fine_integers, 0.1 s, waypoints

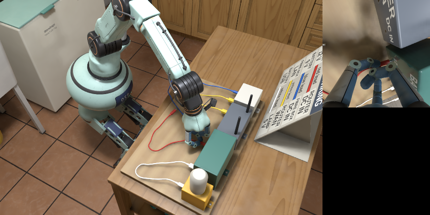R 541 -217 905, 24 0 -97, 65 -74 16, 10, tips 0 2 137, -18 -10 95, -12 12 138. Base. Camera 767 -814 1825, -35 55 -76, 86 51 -3
54128,-21716,90461,28367,10960,3422,1036,0,217,13694,-1779,-1037,9494,-1156,1214,13802,0,0,0

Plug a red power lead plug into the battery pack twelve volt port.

54266,-21723,90670,28253,10908,3884,888,0,1162,12756,-1770,-991,9541,-546,317,13359,-77,-34,5
